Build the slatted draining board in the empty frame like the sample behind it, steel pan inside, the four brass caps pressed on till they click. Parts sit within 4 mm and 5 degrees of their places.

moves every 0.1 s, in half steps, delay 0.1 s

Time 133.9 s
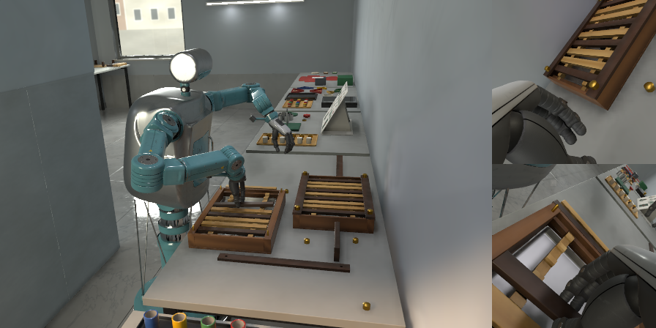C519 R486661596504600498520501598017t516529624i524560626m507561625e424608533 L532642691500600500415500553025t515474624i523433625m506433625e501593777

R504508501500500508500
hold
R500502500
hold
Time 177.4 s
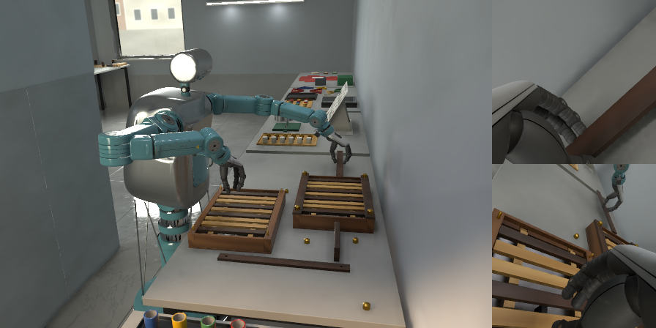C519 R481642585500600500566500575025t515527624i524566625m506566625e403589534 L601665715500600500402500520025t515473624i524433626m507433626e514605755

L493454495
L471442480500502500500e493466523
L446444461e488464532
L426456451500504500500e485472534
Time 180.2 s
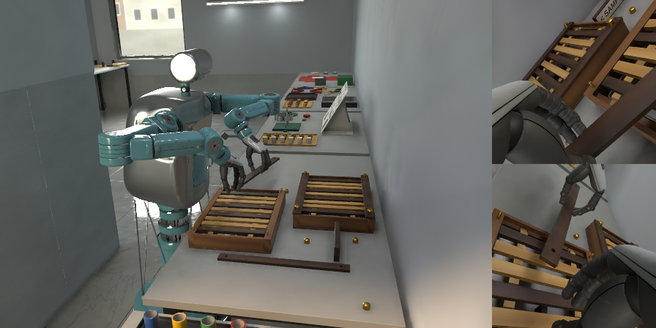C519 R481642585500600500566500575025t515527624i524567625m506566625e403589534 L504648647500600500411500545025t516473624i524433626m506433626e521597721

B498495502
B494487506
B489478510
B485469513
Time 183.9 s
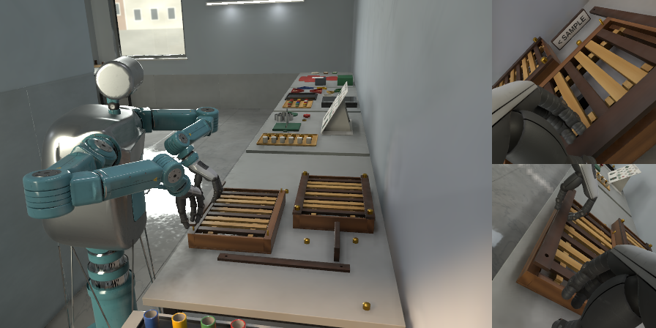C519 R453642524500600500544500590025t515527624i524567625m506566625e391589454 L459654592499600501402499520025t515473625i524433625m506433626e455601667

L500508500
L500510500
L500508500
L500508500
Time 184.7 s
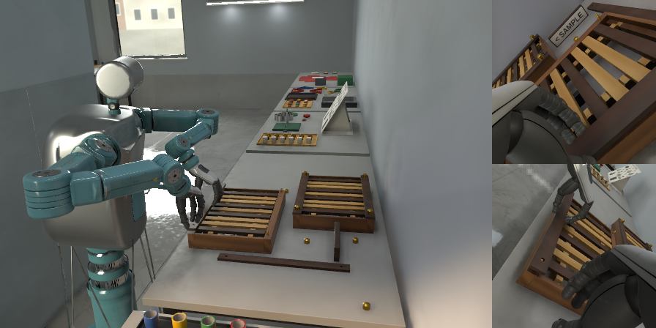C519 R453642524500600500544500590025t515527624i524567625m506566625e391589454 L459657592500600501402499520025t515473625i524433625m506433626e455603667

L500506502
L500510502
L500512500
L500510500
hold
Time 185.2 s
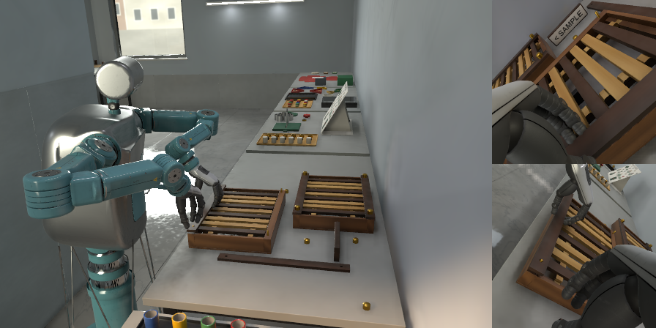C519 R453642524500600500544500590025t515527624i524567625m506566625e391589454 L459659592500600502402499520025t515473625i524433625m506433626e454604667

hold
hold
Rt500495500i500506500m500506500 Lt501492498i499504499m500504499
Rt500493500i500508500m500508500 Lt501500500i500501500m500501500
Lt500501500i500499500m500499500
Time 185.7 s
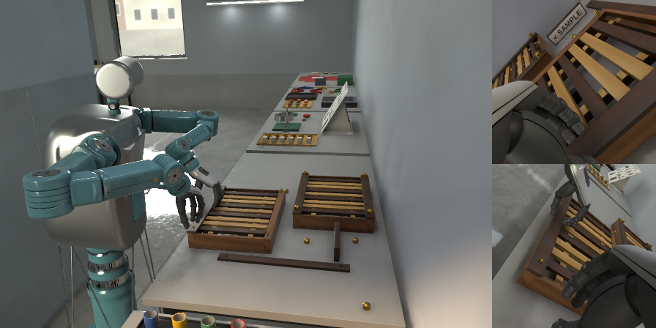C519 R453642524500600500544500590036t515522624i524573625m506572625e391589454 L459660592500600501402499520027t516475625i524433626m506433626e454604667

Lt500501500i500498500m500498500
Lt500501500i500497500m500497500
Lt500502500i500497500m500497500
Lt500505500i500495500m500495500
Lt500504500
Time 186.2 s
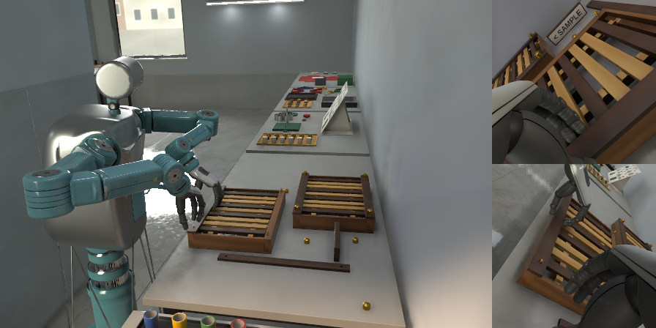C519 R453642524500600500544500590039t515520624i524574625m506574625e391589454 L459660592500600501402499520032t515477625i524430626m506430626e454604667

Li500498500
hold
hold
hold
R510504500 L500494500
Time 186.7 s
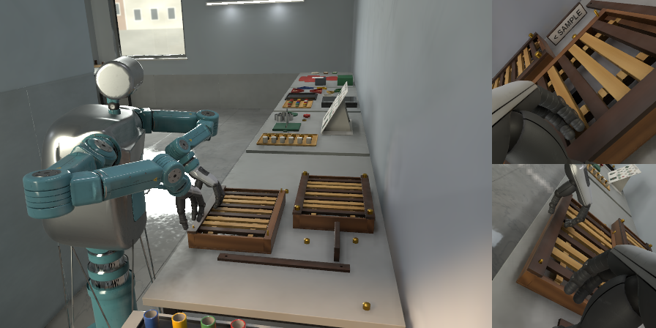C519 R453642524500600500544500590040t515520624i524574625m506574625e391589454 L459660592500600501402499520038t515480625i524427626m506426626e454604667

R529512497500496500500 L500484500
R552522496500492500500 L505470505e501474504
R571530493500488500500 L512456512
R583536492500484500500 L523454531500502500500
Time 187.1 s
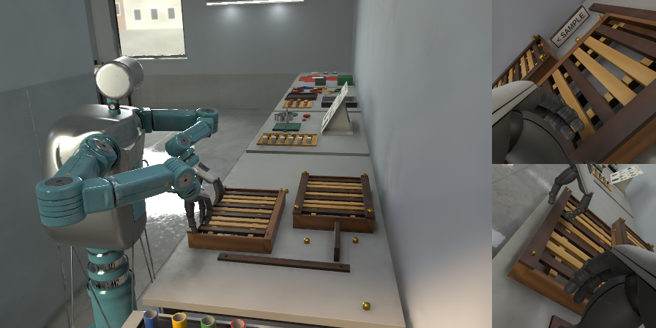C519 R463646523500600500539500592040t515520624i524574625m506574625e401596455 L460654594500600501402500520038t515480625i524427626m506426626e454600669

R589538493498482500500 L538462554500506500500
R589538493498482500500 L553474571500510500500
R587536494498482500500 L560484579500512500500
R574530494500486498500 L560490581500512500500e447488594
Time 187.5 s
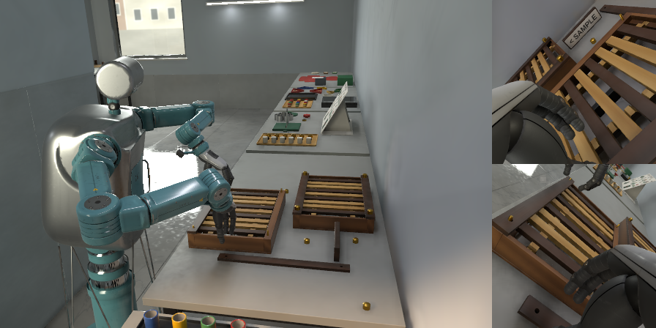C519 R482655522499600500526500597040t515520624i524574625m506574625e418610462 L470647608500600502403499526038t515480625i524427626m506426626e447596687

R556524495500492498500 L559490583498512500500e444488581
R533514496498496500500 L559490583498512500500
R515506499 L559490583500512500500
L562490581500512500500
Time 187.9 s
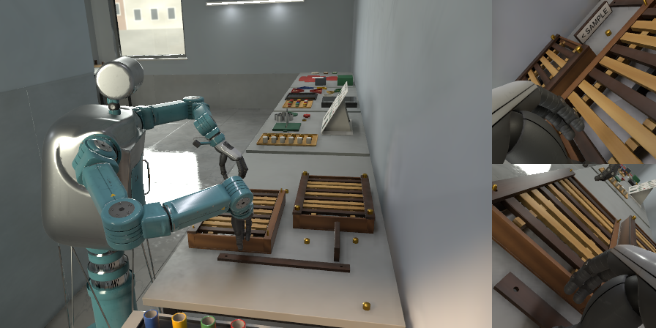C519 R490658521499600500522500598040t515520624i524574625m506574625e425614466 L483645625500600501406499535038t515480625i524427626m506426626e435594703

L562490581500512500500
L558490578500512500500
L555490574500510500500
L547492564500508500500e483494513
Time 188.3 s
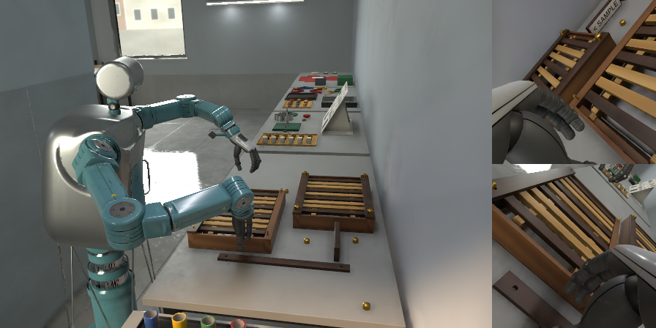C519 R490658521500600500522501598040t515520624i524574625m506574625e425614466 L497643644499600500410499543038t515480625i524427626m506426626e428594709

L535496550e491494506
L523496531
L510498512500500498500
hold
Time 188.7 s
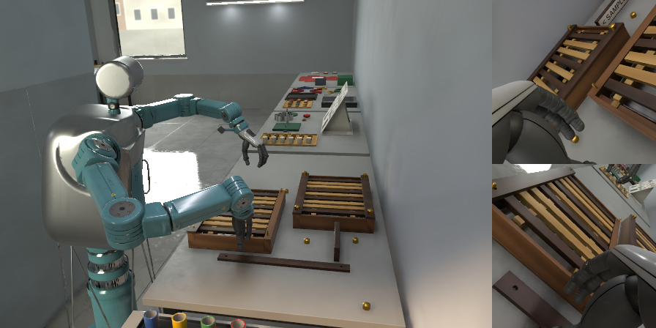C519 R490658521500600500522501598040t515520624i524574625m506574625e424614466 L501642650500600500410500544038t515480625i524427626m506426626e427593710

hold
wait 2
R500498502
R502498502
hold
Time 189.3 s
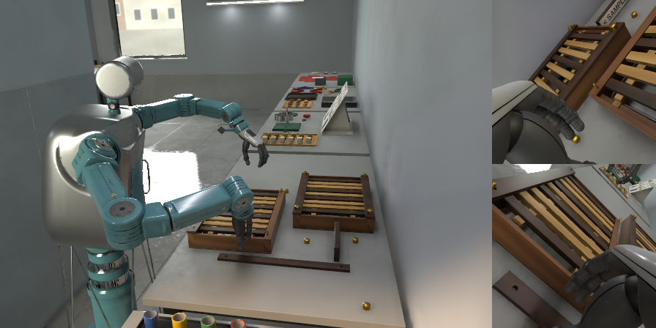C519 R490658521500600500522501598040t515520624i524574625m506574625e425614466 L501642649500600500410500544038t515480625i524427626m506426626e426593710

hold
hold
R521506498
R546510495
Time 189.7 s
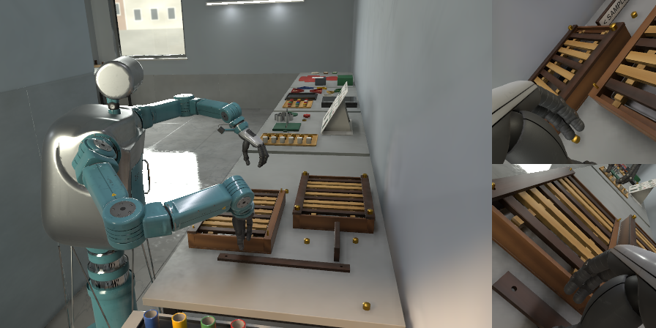C519 R493659521500600500522500598040t515520624i524574625m506574625e426614467 L501642649500600500410500544038t515480625i524427626m506426626e426593710

R573516494
R589520491500500498500e565510553
R596526490e571506565
R587532490500500498500e570504571
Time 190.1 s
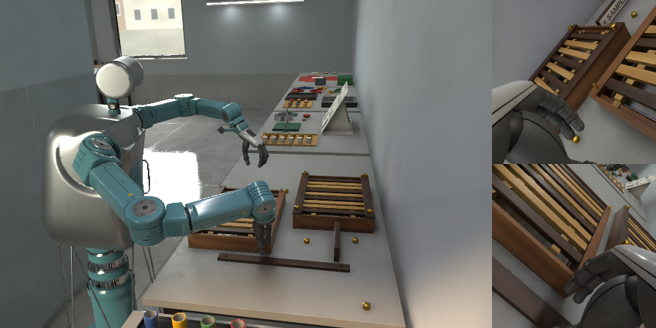C519 R509663519500600500522500598040t515520624i524574625m506574625e439617478 L501642649500600500410500544038t515480625i524427626m506426626e427593710

R560542495
R529548497
R511540498 L498500500
R502526498
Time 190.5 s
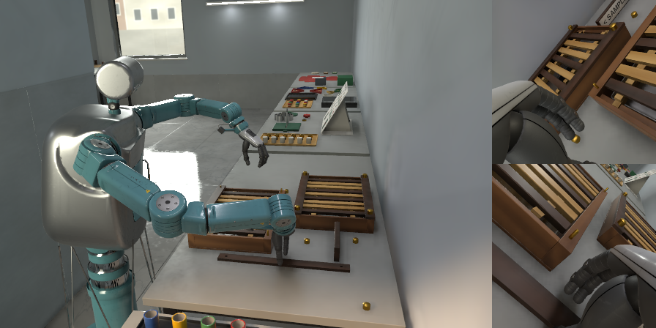C519 R518672518500600501522499598040t515520624i524574625m506574625e446619488 L501642649500600500410500544038t515480625i524427626m506426626e426593710

R500514500
hold
hold
Rt500506500i500496500m500495500
hold
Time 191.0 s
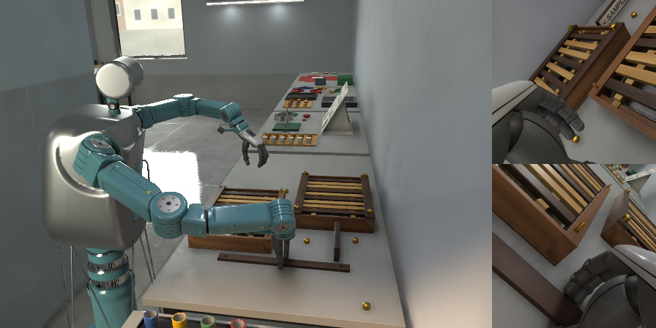C519 R518673518500600500522500598039t515520624i524574625m506573625e446620488 L501642649500600500410500544038t515480625i524427626m506426626e426593710

Ri500496500m500495500
Rt500505500i500496501m500495500
Rt500505500m500495500
Rt500505500i500495500m500495500
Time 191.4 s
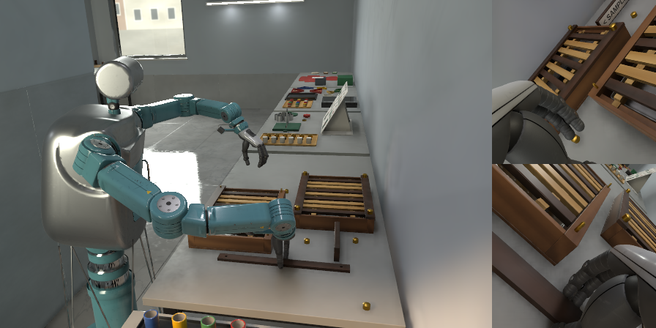C519 R518673518500600500522500598029t515524625i524569626m506568626e446620488 L501642649500600500410500544038t515480625i524427626m506426626e426593710

Rt500501500i500493500m500500499
Ri500493499m500501499
Rt500507498i500498499m500496499
Rt501514497i499496498m500493499
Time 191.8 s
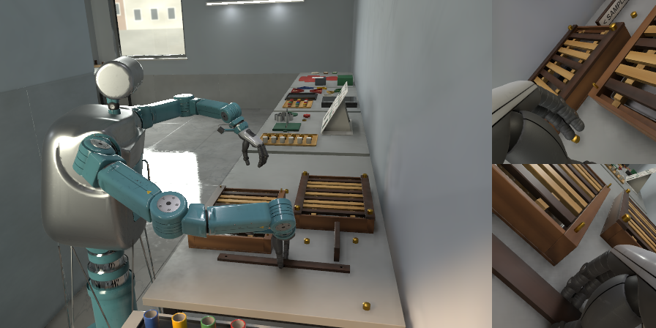C519 R518673519500600500522500598027t515524625i524565626m506567625e446620488 L501642650500600500410500544038t515480625i524427626m506426626e426593710

Rt501520495i499494498m500491498
Ri499492498
R500500500
R500496500m499492497
R500490500
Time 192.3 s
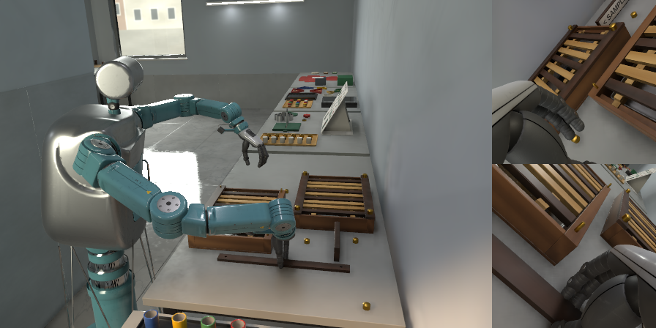C519 R518673518500600500522500598025t515526625i524566626m506566626e446620488 L501642649500600500410500544038t515480625i524427626m506426626e426593710

R500480500
R500472500
R500466500
R500472500
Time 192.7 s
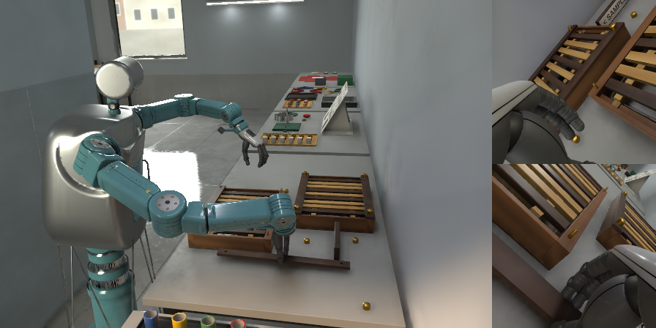C519 R518667518500600500522500598025t515526625i524566626m506566626e446618487 L501642649500600500410500544038t515480625i524427626m506426626e426593710

hold
hold
hold
hold
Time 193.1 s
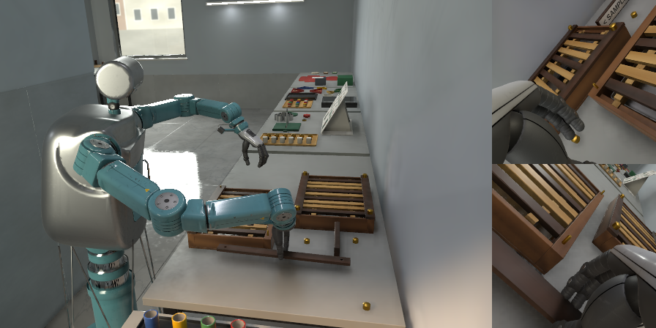C519 R518666518500600500522500598025t515526625i524566626m506566626e446617486 L501642649500600500410500544038t515480625i524427626m506426626e426593710

R500476502
R501452506
R499442524500508500500
R500448543500520500500
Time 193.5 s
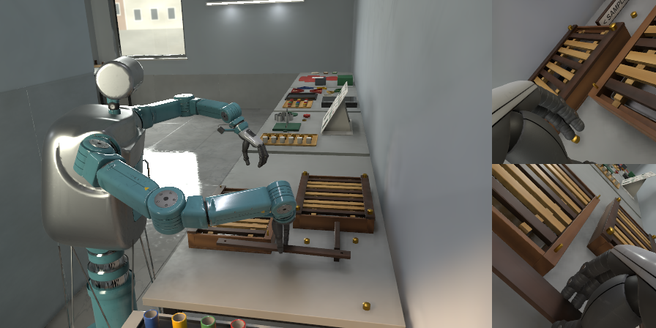C519 R518656522500600500526500597025t515526625i524566626m506566626e446615485 L501642649500600500410500544038t515480625i524427626m506426626e426593710

R501462549500530500500e489488482
R499478547500536500500
R499486547502538500500
R499490545502538500500t502518495m500491496
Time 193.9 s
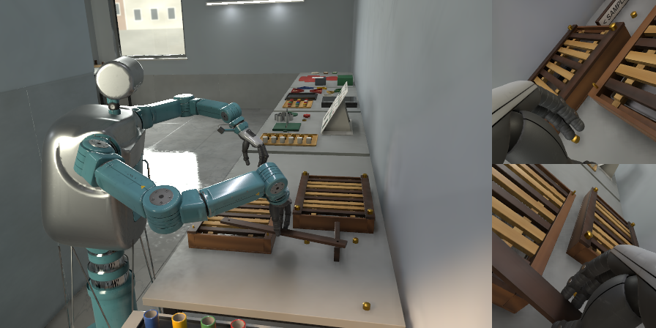C519 R518652532500600500551500586025t515526625i524566626m506566626e444613482 L501642649500600500410500544038t515480625i524427626m506426626e426593710

R501492547502538500500
R501492547500540500500
R499494549500540500500
R499496549502538500500
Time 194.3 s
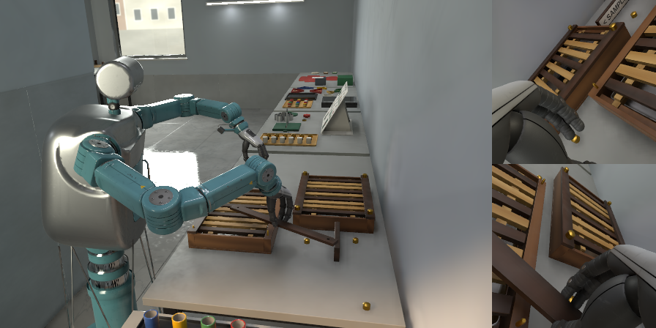C519 R518650541500600500571500571025t515526625i524566626m506565625e444613482 L501642649500600500410500544038t515480625i524427626m506426626e426593710

R499500549502538500500
R501502547500538500500
R501504547500540500500
R499504547500540500500
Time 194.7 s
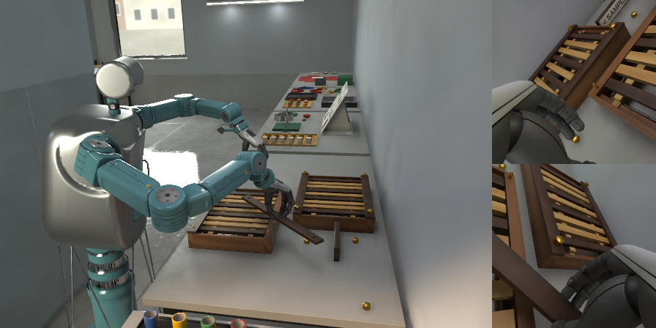C519 R518651553500600500590500545025t515526625i524566626m506565625e447614487 L501642649500600500410500544038t515480625i524427626m506426626e426593710

R499502549500538500500
R501502549500538500500
R501502549502540500500
R499502547502540500500e527500552
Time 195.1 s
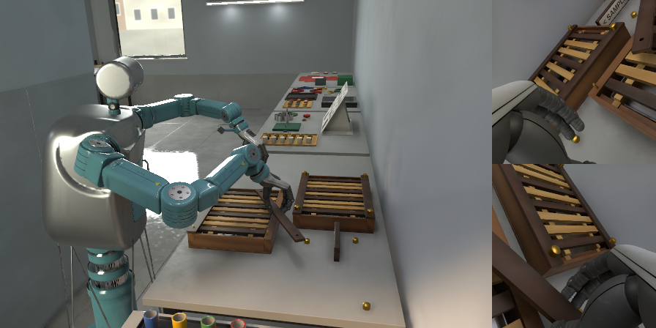C519 R518652563500600500599500517025t516526625i524566626m506565625e453616497 L501642649500600500410500544038t515480625i524427626m506426626e426593710

R499500547500538500500
R501498549500538500500
R500500551500538500500
R500502553500536500500
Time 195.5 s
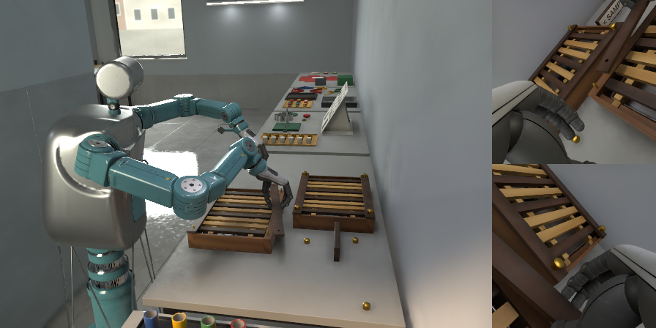C519 R518652574500600500599500489025t516526625i524566626m506565625e458616510 L501642649500600500410500544038t515480625i524427626m506426626e426593710

R499508549500524500500
R499514538500512500500
R500512520
hold
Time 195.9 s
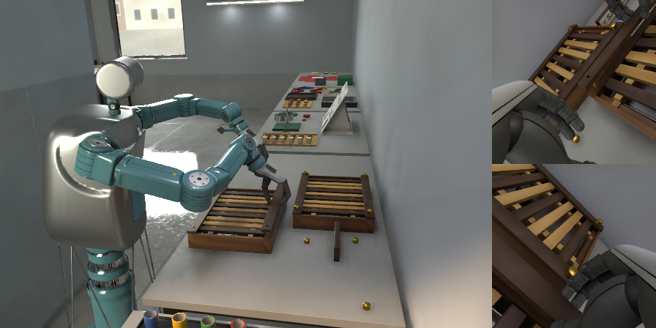C519 R518654580500600500598500480025t516526625i524566626m506565625e460617520 L501642649500600500410500544038t515480625i524427626m506426626e426593710

hold
hold
R500502500498498502500
R500506500
R500506500
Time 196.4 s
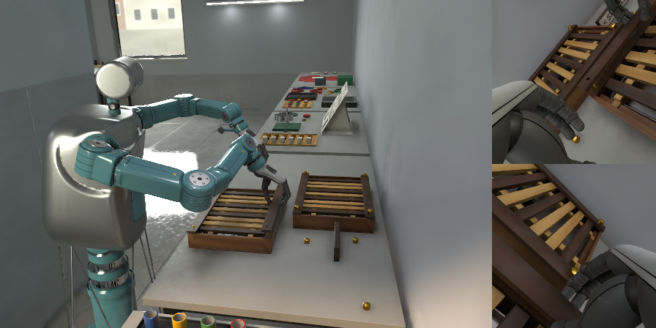C519 R518654580499600499598500481025t516526625i524566626m506565625e460617521 L501642649500600500410500544038t515480625i524427626m506426626e426593710

R500508498
R500508498
R500508500
R500508500
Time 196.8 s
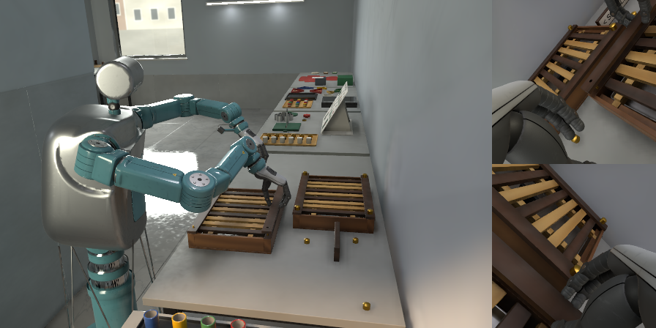C519 R518656580499600499598501481025t516526625i524566626m506565625e459618520 L501642649500600500410500544038t515480625i524427626m506426626e426593710

R498510500
hold
R500502500
hold
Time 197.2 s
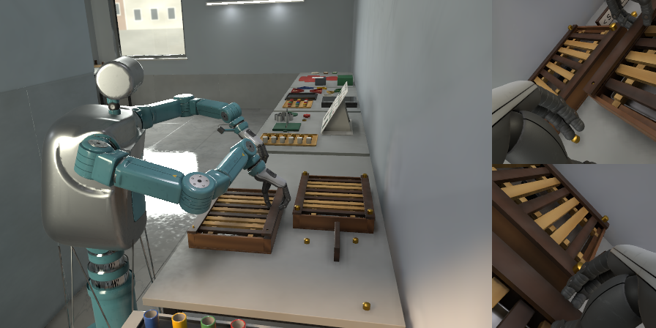C519 R518658580499600499598501481025t516526625i524566626m506565625e459619520 L501642649500600500410500544038t515480625i524427626m506426626e426593710

hold
R500504502
R500510502
R500512502
R500508500
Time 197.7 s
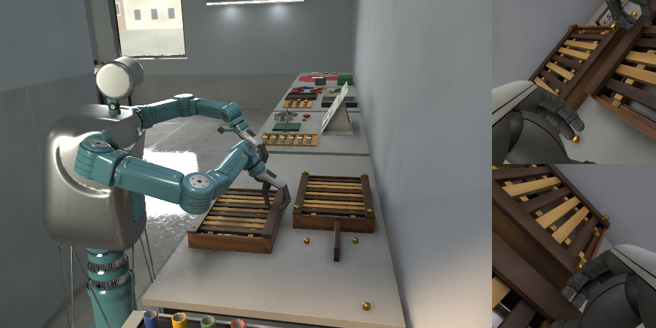C519 R518659580499600499598501481025t516526625i524566626m506565625e459620521 L501642649500600500410500544038t515480625i524427626m506426626e426593710

R500504500
hold
hold
hold
R500500500t500509498i499496499m500495498
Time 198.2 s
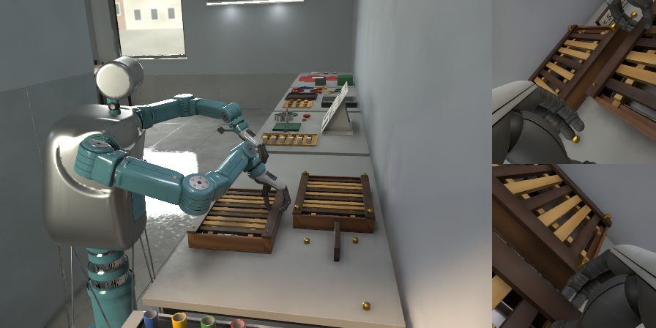C519 R518660580499600499598501481025t516526625i524566626m506565625e459620521 L501642649500600500410500544038t515480625i524427626m506426626e426593710

Rt499500500i500499500m500499500
Rt500499500i500501500m500501500
Rt500499500i500502500m500502500
R500500500500498502500t500499500i500503500m500503500
Rt500498500i500503500m500503500
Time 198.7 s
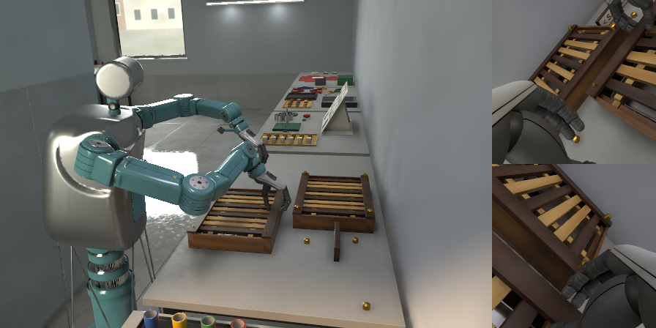C519 R518660580499600499598501481029t515523625i524567626m507567625e459620521 L501642649500600500410500544038t515480625i524427626m506426626e426593710

R500500500500500500500t500495500i500506500m500506500
Rt500497500
Ri500503500m500503500
hold
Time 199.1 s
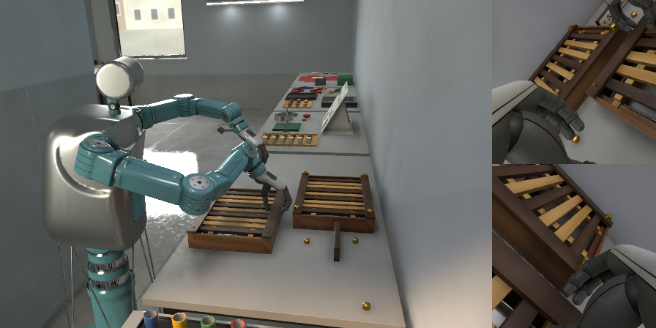C519 R518660580499600499598501481039t515520625i524573626m507573625e459620521 L501642649500600500410500544038t515480625i524427626m506426626e426593710

R500492500
R500480500
R505468493500498500500e506478491
R512460480500496500500
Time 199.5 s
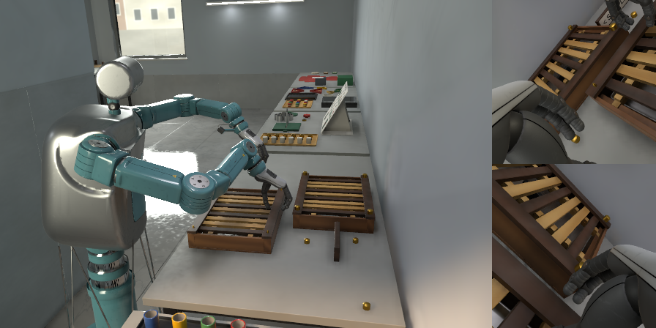C519 R518655579499600499598501482039t515520625i524573626m507573625e460618520 L501642649500600500410500544038t515480625i524427626m506426626e426593710

R519470465500488500500
R525490454502476500500
R528508448500466500500
R528516448500462500500
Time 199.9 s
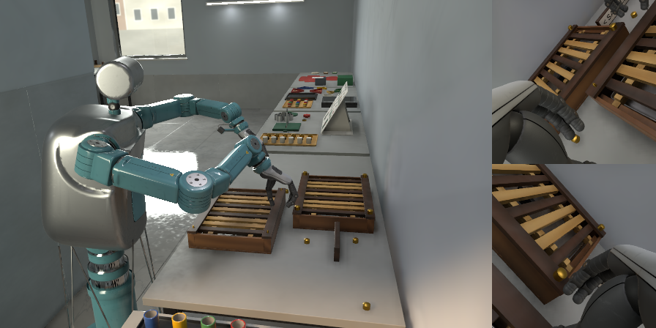C519 R524653569499600499600501502039t515520625i524573626m507573625e458616511 L501642649500600500410500544038t515480625i524427626m506426626e426593711

R528518450500462498500
R528518450502464498500
R528518450502464500500
R528520450500464500500
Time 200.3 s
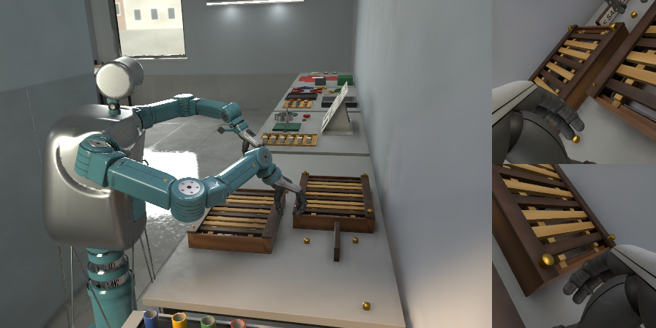C519 R529657560499600500597501525039t515520625i524573626m507573625e455616502 L501642649500600500410500544038t515480625i524427626m506426626e426593711

R528520450500462498500
R528518450500462498500
R528516452500468500500
R524516458500478500500
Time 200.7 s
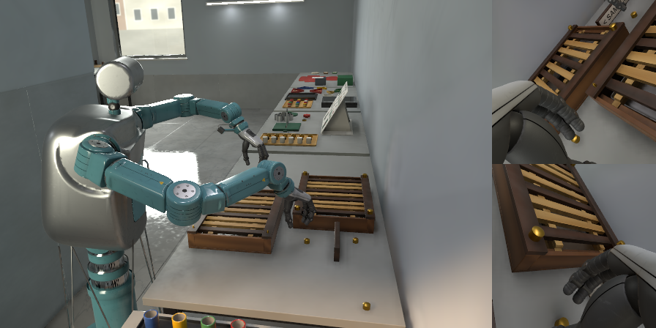C519 R535661550500600500587500550039t515520625i524573626m507573625e454617499 L501642649500600500410500544038t515480625i524427626m506426626e426593711

R518512471500486498500
R507506485
hold
hold
